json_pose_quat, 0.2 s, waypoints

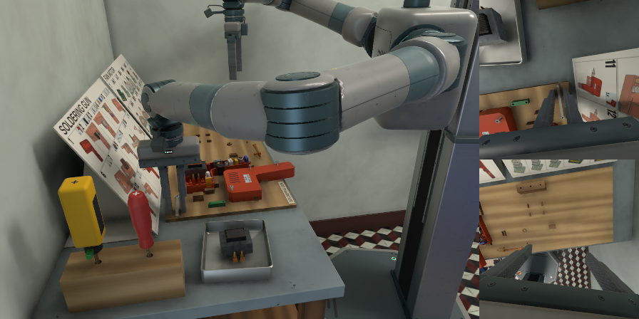R 556 -205 220, 0 0 -100, 0 -100 0, 128. L 621 364 24, 0 0 -100, 96 27 0, 20. Base. Camera 367 1041 475, 13 -89 -43, -99 -13 -3
{"right": {"position": [0.556, -0.205, 0.220], "rotation": [0.000, -1.000, -0.002, 0.001], "gripper": 0.128}, "left": {"position": [0.621, 0.364, 0.024], "rotation": [0.002, 0.602, 0.798, 0.000], "gripper": 0.020}, "base": [0.000, 0.000, 0.000]}

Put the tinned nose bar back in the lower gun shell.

{"left": {"gripper": 0.000}}
